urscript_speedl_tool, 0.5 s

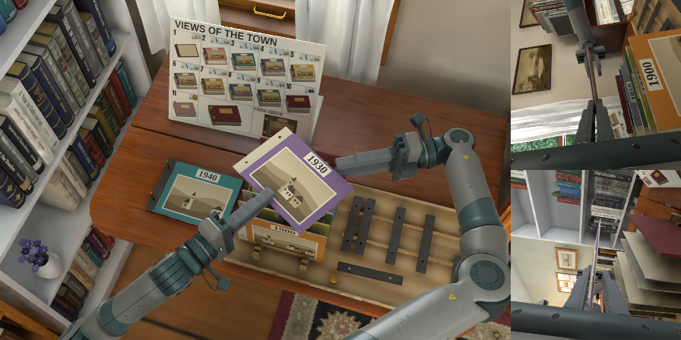R 142 1049 598, -99 4 -15, 4 100 0, 26. L -20 1047 530, 75 0 66, 0 100 0, 4. Base. Camera 1305, -4 87 49, 100 4 0

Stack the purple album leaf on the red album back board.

speedl(in_tool([-0.044, 0.054, -0.077, -0.64, 0.15, 0.13]), a=5) # right
rq_move(203) # right
speedl(in_tool([-0.156, 0.027, -0.088, -0.01, -0.45, 0.00]), a=5) # left
rq_move(255) # left
set_base([0.000, 0.000, 0.000])
